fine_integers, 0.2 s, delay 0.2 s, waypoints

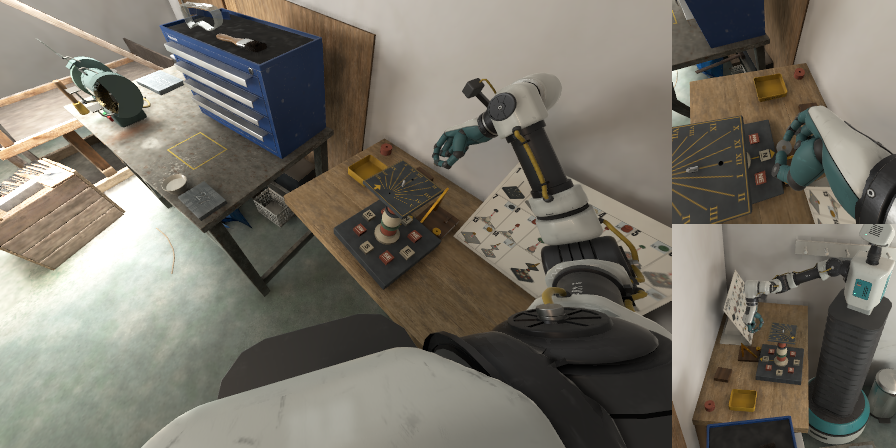R 459 -399 260, -20 44 -87, 93 -20 -31, 8, tips 18 30 107, 18 61 107, 6 45 65, -10 42 58, -22 41 52. Base. Camera 62 -24 679, 55 -14 -82, -25 -97 0
45926,-39910,26006,-21081,-15959,-1529,773,1787,3014,10724,1800,6124,10727,611,4450,6474,-969,4175,5759,-2164,4076,5246,0,0,0

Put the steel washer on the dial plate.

42676,-32032,28353,-18006,-18254,-1208,373,1835,3232,10525,1882,5728,10583,613,4458,6476,-986,4127,5782,-2088,3982,5312,2,0,0
